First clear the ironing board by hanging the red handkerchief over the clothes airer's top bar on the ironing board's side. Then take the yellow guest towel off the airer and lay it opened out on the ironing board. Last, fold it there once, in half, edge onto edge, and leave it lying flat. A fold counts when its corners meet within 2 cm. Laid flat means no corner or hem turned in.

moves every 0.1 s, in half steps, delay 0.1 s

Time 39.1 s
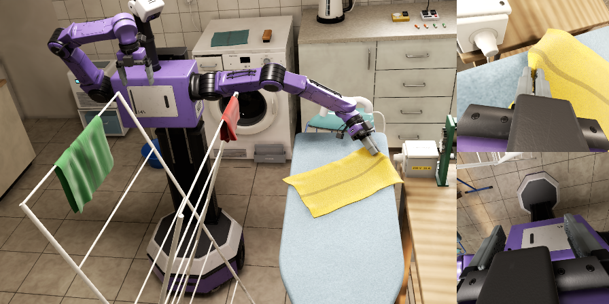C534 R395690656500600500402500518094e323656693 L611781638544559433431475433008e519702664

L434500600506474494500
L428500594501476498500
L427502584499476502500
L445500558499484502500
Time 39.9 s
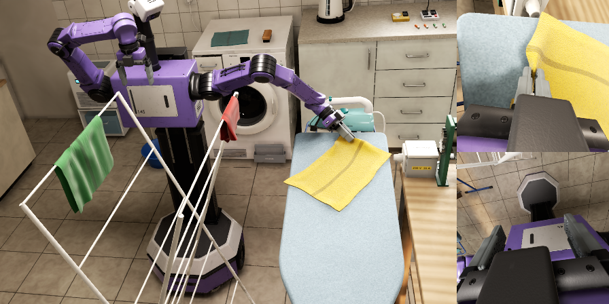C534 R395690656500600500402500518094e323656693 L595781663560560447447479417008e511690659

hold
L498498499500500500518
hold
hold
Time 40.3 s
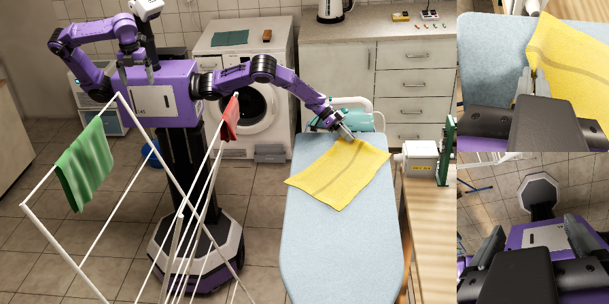C534 R395690656500600500402500518094e322656693 L595781663560560447447479418012e511690659

L500498500
L501492503
L505474510502500501500
L508454517505500508500
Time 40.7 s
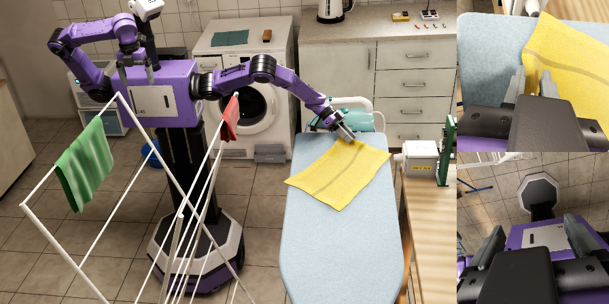C534 R395690656500600500402500518094e322656693 L595781663560560447447479418026e511690659

L507446519519500523500
L499446516534500540500
L494456513547500550500e466504460
L488460512551500555500e478518463
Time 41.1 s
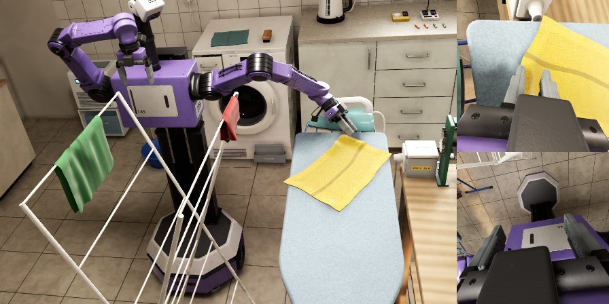C534 R395690656500600500402500518094e323656693 L596773666552570452449480416026e507687657

L488464512553500556500
L485464512553500559500
L484464514553500559500
L483464516551498555500
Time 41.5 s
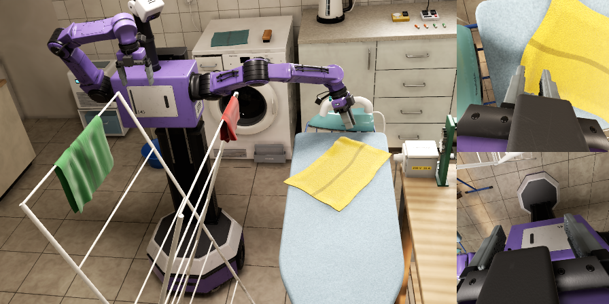C534 R395690656500600500402500518094e323656693 L594767667526594476453490412026e505690652

L488472512537498539500
hold
hold
hold
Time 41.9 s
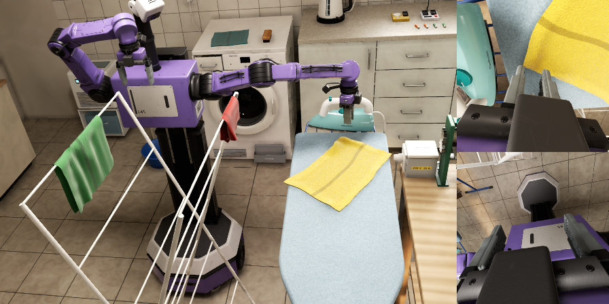C534 R395690656500600500402500518094e323656693 L592762669501600500455500411026e509694655

hold
L490522501500500500490
L483544501500500500482e491516480
L473564502
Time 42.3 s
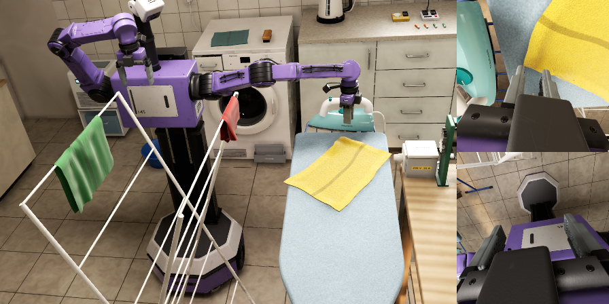C534 R395690656500600500402500518094e323656693 L591762669500600500455500411016e510694655

L473566502500500500494
L476566501
L480566502
L487566502
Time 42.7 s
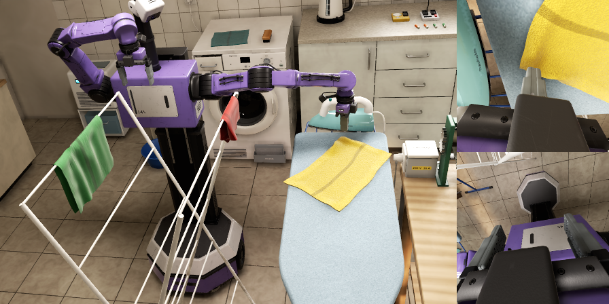C534 R395690656500600500402500518094e323656693 L587773669500600500455500411000e508697652

L494564501e506528494
L498556499
L501544503
L501526514
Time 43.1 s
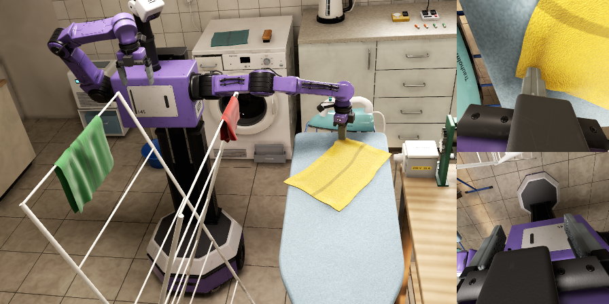C534 R395690656500600500402500518094e323656693 L586784670500600500455500411000e509701651

L500514526
L502514539
L503508544
L502478534
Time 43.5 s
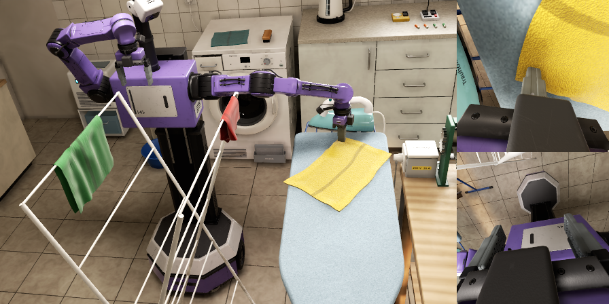C534 R394690655501600500402501519094e322656693 L585786671501600499455500411000e510702651

L501442522
L501408503e478466494
L496394491
L495420490
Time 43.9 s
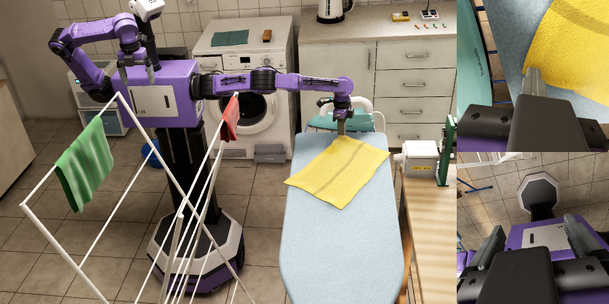C534 R396690656500600500402500518094e323656693 L586779676500600500455499410000e509699652

hold
L500488500
hold
hold
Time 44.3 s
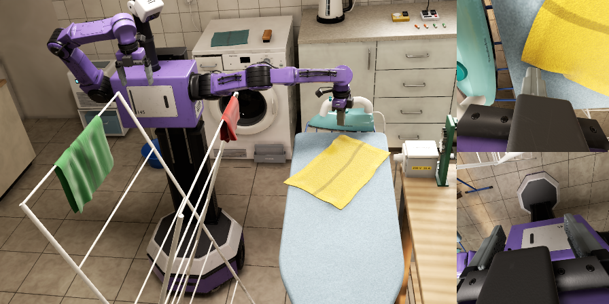C534 R395690656500600500402500518094e323656693 L585769675500600500455500411000e507695652

L484512483
L466526467
L455538456
L452540452
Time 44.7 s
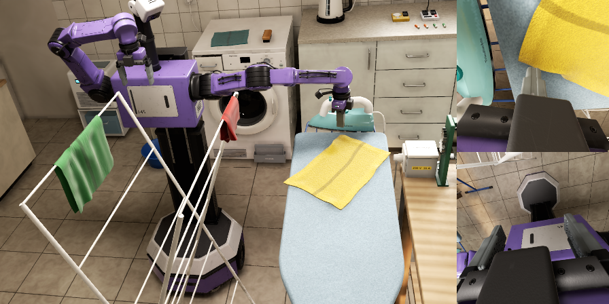C534 R395690656500600500402500518094e323656693 L583771672500600500455500411000e504695649

L458540453e463508465
L465540457e469512469
L480538464
L495536471
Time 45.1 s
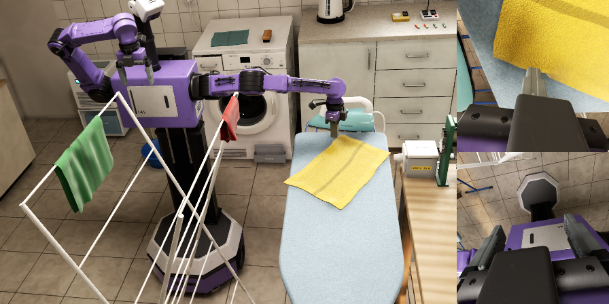C534 R395690656500600500402500518094e323656693 L576777665500600500455500411000e499696644

L507532476
L513530480
L513524482
L512522481
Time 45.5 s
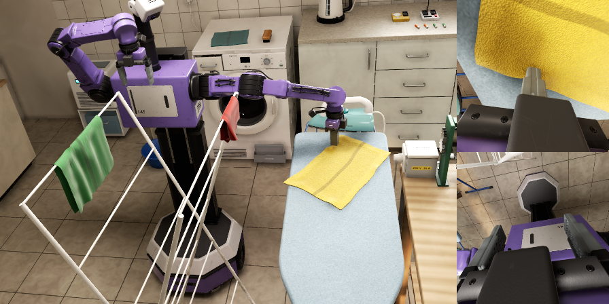C534 R395690656500600500402500518094e322656693 L576783660500600500455500411000e500699643

L513518482
L513516480
L513512480
L515508476
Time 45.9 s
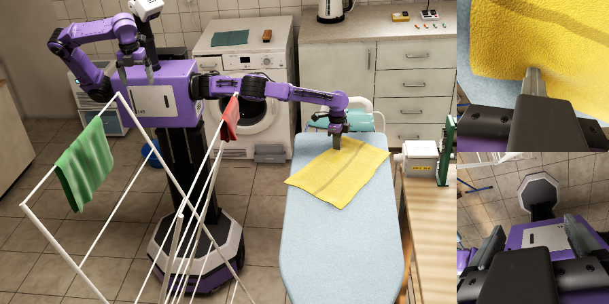C534 R395690656500600500402500518094e322656693 L578786657500600500455500411000e501701644

L512484477
L506456475e488484497
L489436465
L467428451
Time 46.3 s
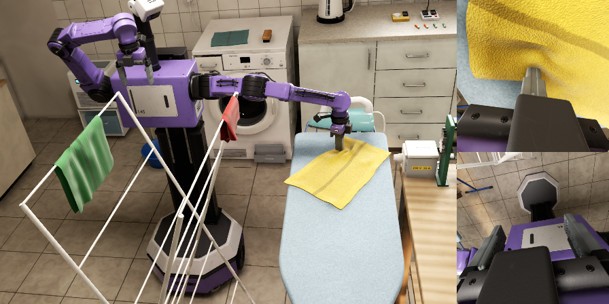C534 R395690656500600500402500518094e322656693 L580784654500600500455500411000e502701644

L446440431
L431456418e428472468
L426472407500500500500e422480466
L425478404e421486468
